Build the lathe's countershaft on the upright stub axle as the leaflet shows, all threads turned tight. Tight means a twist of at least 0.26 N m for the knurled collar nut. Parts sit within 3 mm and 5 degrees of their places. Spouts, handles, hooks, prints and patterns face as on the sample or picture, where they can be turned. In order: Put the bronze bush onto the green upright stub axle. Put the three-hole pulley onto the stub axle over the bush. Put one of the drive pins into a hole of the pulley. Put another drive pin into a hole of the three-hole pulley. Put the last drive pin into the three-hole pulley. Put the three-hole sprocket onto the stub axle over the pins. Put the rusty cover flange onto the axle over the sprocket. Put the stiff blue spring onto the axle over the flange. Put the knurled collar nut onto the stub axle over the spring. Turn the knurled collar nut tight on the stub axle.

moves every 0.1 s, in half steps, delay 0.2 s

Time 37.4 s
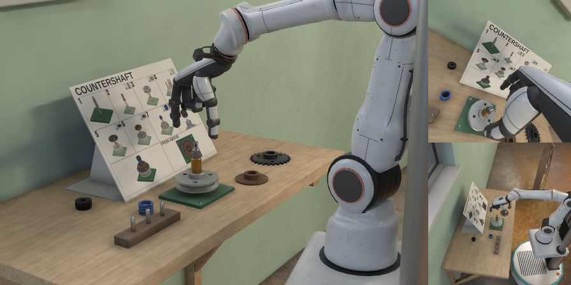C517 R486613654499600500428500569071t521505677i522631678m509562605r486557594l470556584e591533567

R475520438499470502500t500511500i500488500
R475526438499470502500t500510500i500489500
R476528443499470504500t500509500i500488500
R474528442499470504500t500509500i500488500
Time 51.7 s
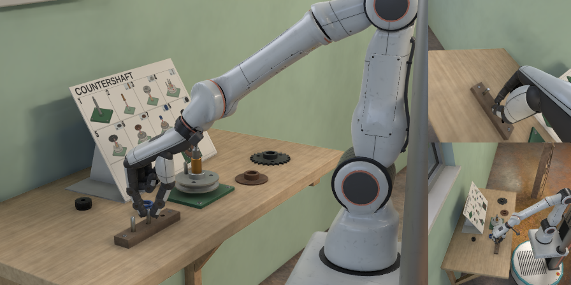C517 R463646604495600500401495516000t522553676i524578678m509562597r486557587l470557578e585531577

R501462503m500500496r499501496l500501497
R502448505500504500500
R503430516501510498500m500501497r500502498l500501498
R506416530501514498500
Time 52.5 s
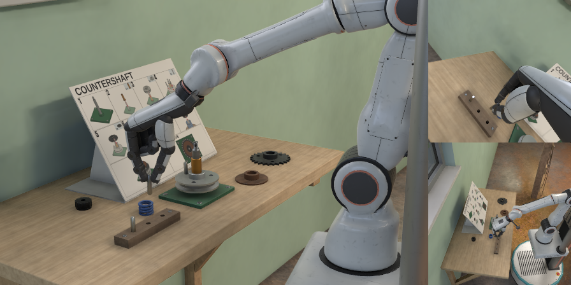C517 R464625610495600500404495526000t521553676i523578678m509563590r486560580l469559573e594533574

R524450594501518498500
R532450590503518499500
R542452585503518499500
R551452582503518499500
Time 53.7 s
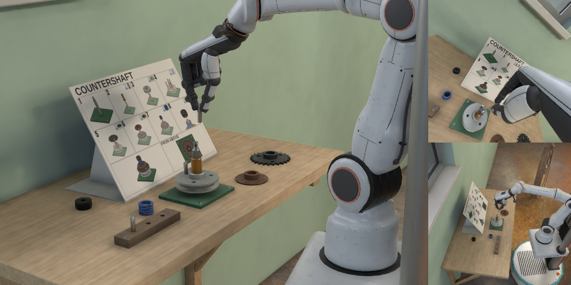C517 R491602659495600502422495562000t521553676i523578678m509564589r485561579l469559572e591534562

R509596505501516498500
R505586504502514501500
R502562501502510501500
R501538498502508501500
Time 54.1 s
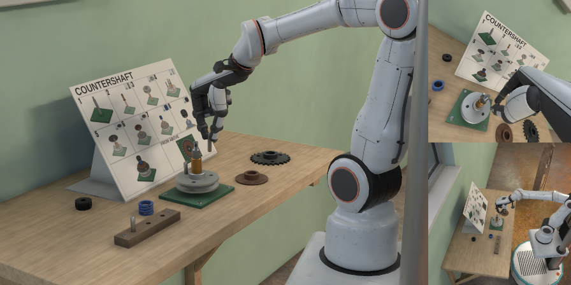C517 R496623662496600502430496572000t521553676i523578678m509564589r485561579l469559572e589533564

R500518500
hold
hold
hold
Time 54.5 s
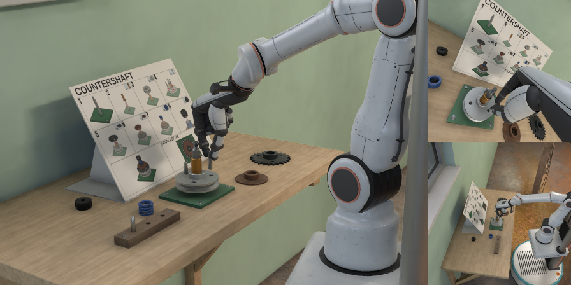C517 R496632662496600503435495576000t521553676i523578678m509564589r485561579l469559572e588533566

R501508496
R503518497
R503520499
R502516501
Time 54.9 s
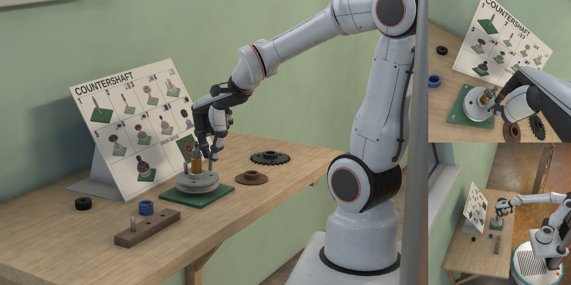C517 R496634662496600503435495576000t521553676i523578678m509564589r485561579l469559572e588533566

R500514500
R500512500
R501510498
hold
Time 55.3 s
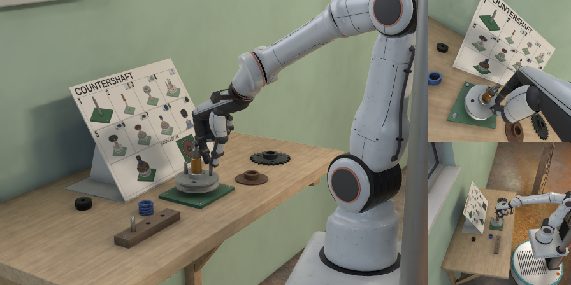C517 R496637662496600504435495576000t521553676i523578678m509564589r485561579l469559572e587532567

hold
hold
R502508501
R502510501t502513496i502487496
R500506500t501504499i501496499
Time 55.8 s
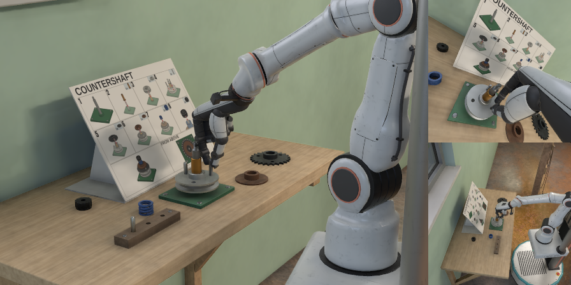C517 R496637662496600504435495576000t521553676i523578678m509564589r485561579l469559572e587532567

R500502500t500499500i500501500
R500498500t500498500
R500494500t500498500i499501500
R500478500t500498500i499502500
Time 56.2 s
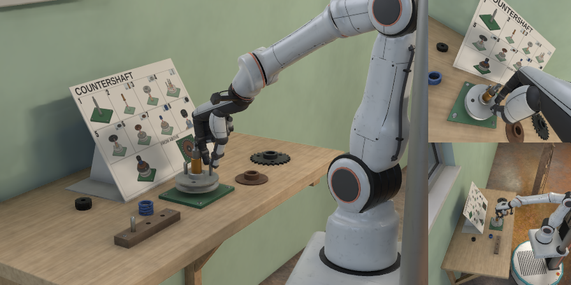C517 R496637662496600503435495576000t521551677i523580679m509564589r485561579l469559572e587532568

R503464497t500495500i499507499m500499502r500499502l500499502
R516468485t501490500i499513499m500500503l500500504
R528484470t501486500i499516500m500498509r500497508l501497507
R526498469t500489500i499512500m500499506r500498506l501499504
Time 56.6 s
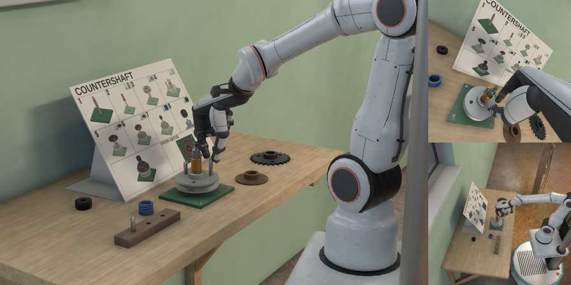C517 R497632662496600504435495576005t521547677i522584678m509564590r486560581l468559574e588533566

R518506479m499499509l501498506
R508516490499500497500m499500508r500500503l501498504
R503526497r500500503l501498504
R500526500r500500503l501500502
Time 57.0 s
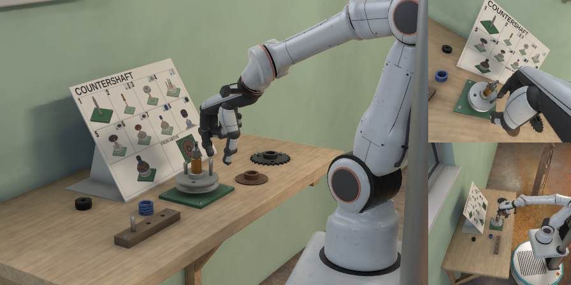C517 R502633656496600504435495576025t521534677i521599678m509562602r486558588l469556582e594535559

R503530499m500500502r500500503l501500502
R504532499r500500503
R505536498i500497501
hold
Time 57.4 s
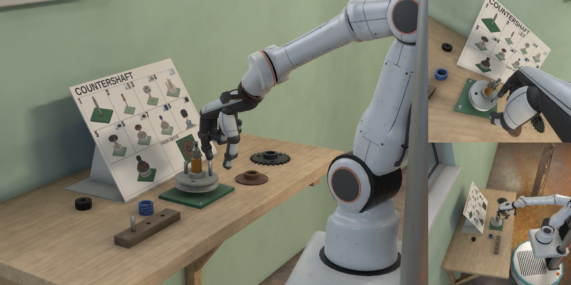C517 R501635657495600505435493576026t521534677i521601677m509562605r486558592l470555584e593535560

R503520499i500497501
hold
hold
R501506496
R498492495
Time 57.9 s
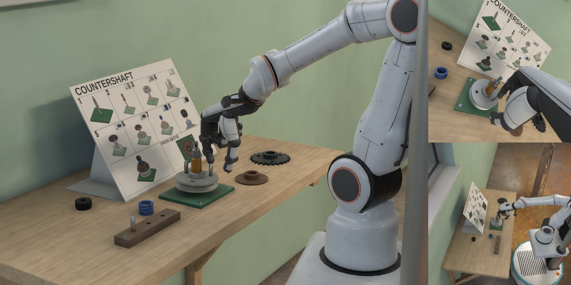C517 R501637657495600506435492576025t521534677i521599678m509561605r486558593l470555585e593535560

R497462497497506497500
R494434498498514499500
R479414493498520499500i500500499
R458416487498520499500i500501499
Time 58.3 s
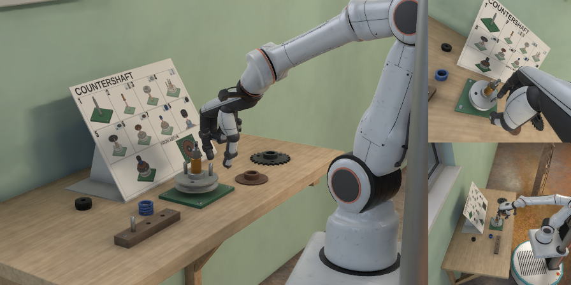C517 R501629656496600504439494579025t521534677i521598679m509561605r486558593l470555585e596536559

R433432480498520499500
R414458473498520499500
R404486470501520498500
R401506469500520500500
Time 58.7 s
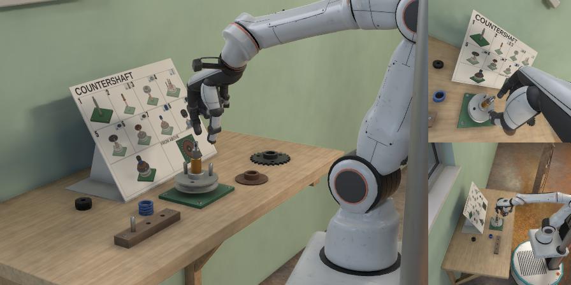C517 R491616653497600504450495587025t521534677i522599678m509562606r486558593l470555585e598535563

R406518460499520502500
R409522451499520502500t500503500i500498500
R421524436500520500500t500508500i500493500
R435524426498520499500t500512500i500489500
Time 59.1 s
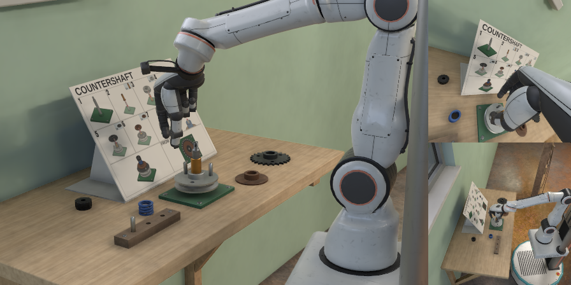C517 R468618643498600506467494594024t521535677i522599678m509562606r486558593l470555585e581531578

R450524414497520501500t500510500i500489500
R467522409499520502500t500503499i500496499m500500499l500500499
R481522404500520500500t500499500i500499500m500501500l500501500
R490524403498520499500t500501500i500498500m500501500
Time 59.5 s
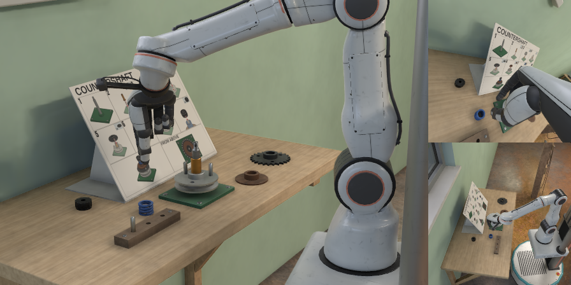C517 R458622627499600506481494598007t521546677i522588678m509562605r486558593l470555585e570531581

R495528401496520499500t501508498i501492498m500500497r500500498l501501498
R496534403496520499500t500501500i500499500m500499500r500499501l501500500
R497542418496518499500t500501500i500499500r500499501
R499548436496516499500t500506499i500495499m500500498r500500498l500500498
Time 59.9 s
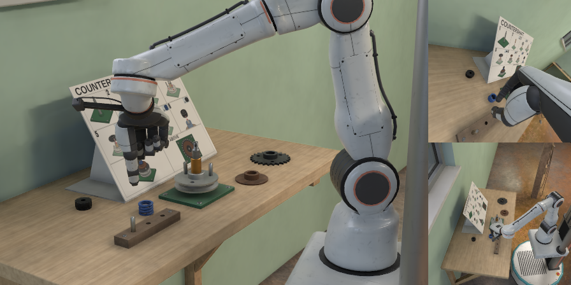C517 R455628606500600508496493600001t522550675i523582677m509562604r486558592l470556584e561532579

R502540465496510499500t500500501i499500500m500500501r500501500l500499500
R504530484496506499500t501505499i501495499m500500498r500501498l500500498
R503514499t499495501i499505501m500500502r500500502l500500502
R502504501
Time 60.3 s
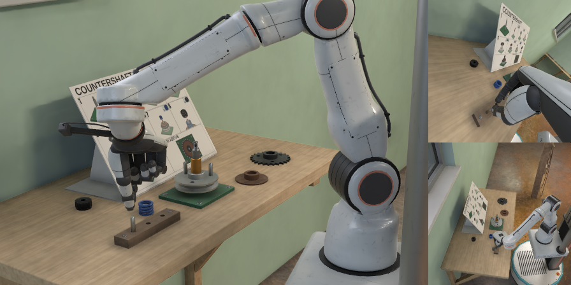C517 R455636594501600508507492599000t522551676i523581677m509562604r486557592l470555583e551534575

hold
Ri500502501
R503498503
hold
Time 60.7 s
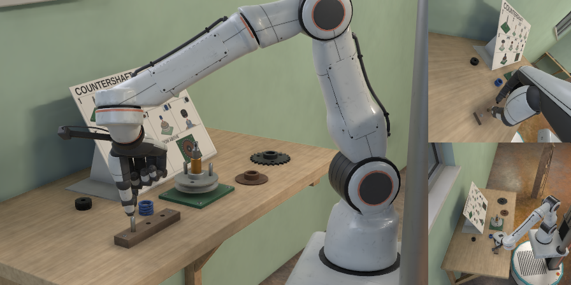C517 R455638594501600506507494600005t521547676i522585678m509562606r486557594l469556585e550535575

hold
R503498503
hold
hold
hold
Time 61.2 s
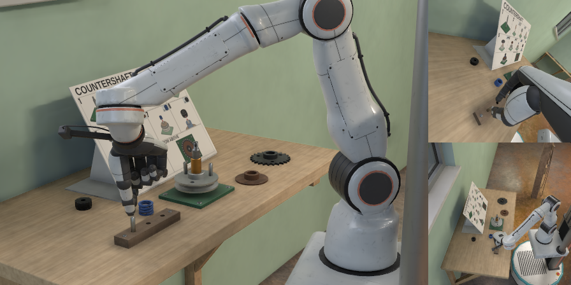C517 R455638594502600506507494600005t521547676i522585678m509562606r486557594l469556585e551535575

R503508499
R501520498
R501530498499500502500
R501532498
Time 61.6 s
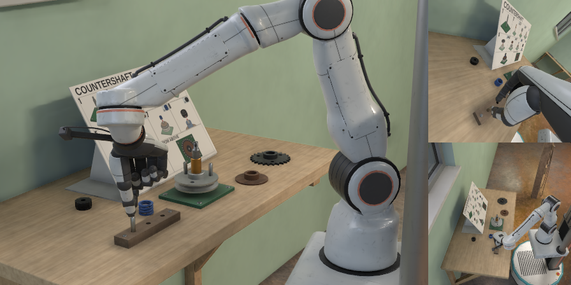C517 R455640594502600506507494600005t521547676i522585678m509562606r486557594l469556585e550535575

R502524501
R502514501t500503500i500497500
R502506501t500505500i500495500
Ri500494500
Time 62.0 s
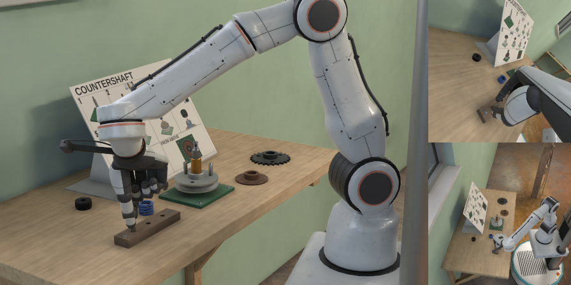C517 R455645594501600506507494600004t521548676i522585678m509562605r486557594l469556585e548535575

Rt500504500i500494500
Rt500504500
Rt501503499i501495498l501500499
Rt501510497i502489496m500500496r500500496l501500497
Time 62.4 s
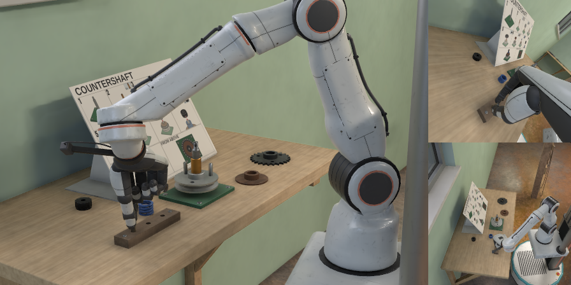C517 R455646594501600506507494600000t521552677i523580679m509562605r486557594l469556585e548536575

Rt502516494i503483493m500499495l501501496
Rt502517494m500500495r500500496l501501496
Rt502518494i503483494m500500495r500500496l501501496
Rm500500496r500500496
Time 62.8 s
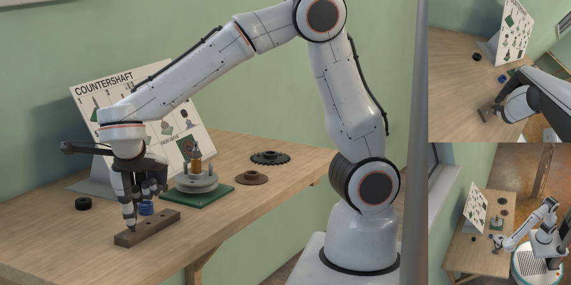C517 R455646594501600506507494600000t521553676i523578678m509561601r486557590l470556581e548536575

Rm500500496r500501496l500501497
Rm500500496r500501496l500501497
Rm500500496r500501496l500501497
Rm500500496r499501496l500501497
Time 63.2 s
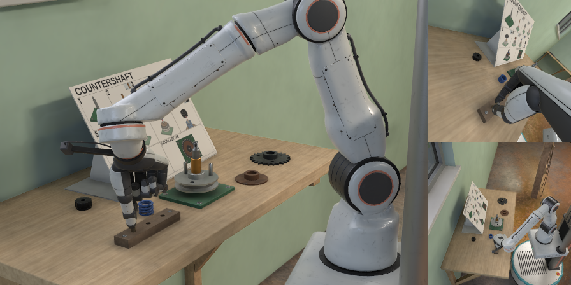C517 R455646594501600506507494600000t521553676i523578678m509562596r486558585l470558577e548536575

hold
Rt502514496i502485495m500501497r499502498l500501498
Rt501509498i501490497r500502498l500501498
Rt502507498i501492497m500502498
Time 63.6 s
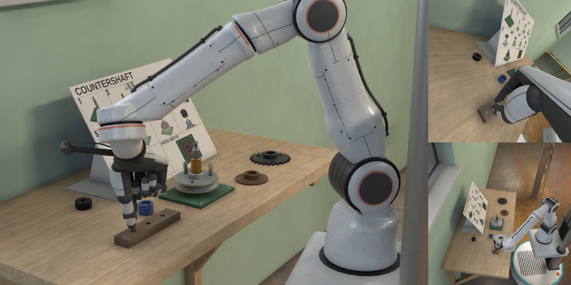C517 R455646594501600506507494600000t521553676i523578678m509562591r486559581l469559574e548536575

Rr500502499
hold
hold
hold
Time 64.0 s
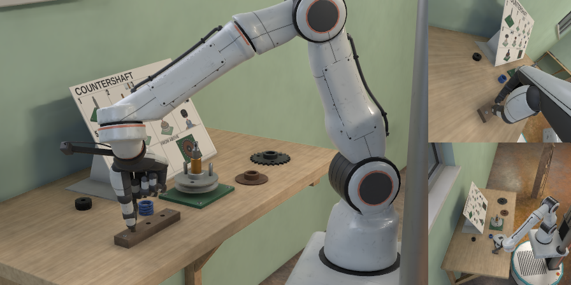C517 R455646594501600506507494600000t521552677i523578678m509564589r486561579l469560572e548536575

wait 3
R502488501
R502474501500502500500
R504458506500508500500
R510452514500516500500
R518452532500526500500t501510497
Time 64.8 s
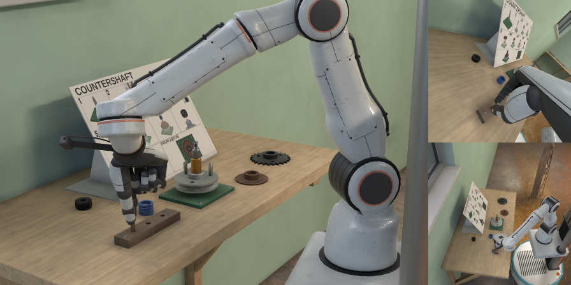C517 R455642594501600506509494599000t521552677i523578678m509564589r486561579l469560572e548535575

R527460550500534500500t501511497i501490497
R533468563500538500500t502513496i502488496
R536474566501538498500t502514495i502486495
R538480567501538498500t502516495i502484495
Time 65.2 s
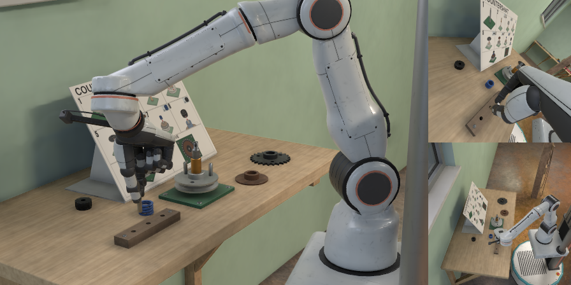C517 R460632603501600505533495594000t521553676i523578678m509564589r486561579l469560572e550535578

R536484566501536498500t502517494i503483493
R537486568503538499500
R538488567503538499500
R539488569501538498500i503483494
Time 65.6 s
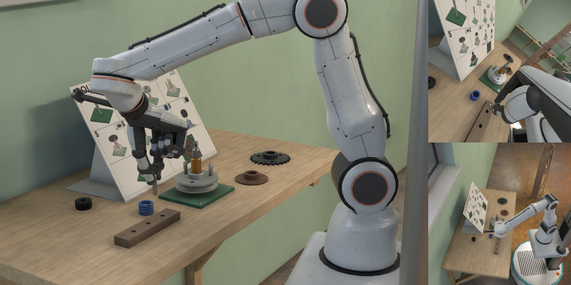C517 R467629615503600504554495584000t521553676i523578678m509564589r486561579l469560572e550535580

R537490568501538498500
R539494569501538496500
R539496569503538497500
R537500568503536499500
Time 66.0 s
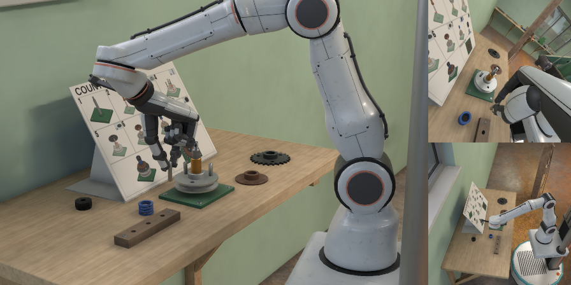C517 R474626630504600503576494564000t521553676i523578678m509564589r486561579l469560572e548535585

R536504566501536498500
R533514561501536498500
R529522551503532499500
R519524530502522501500
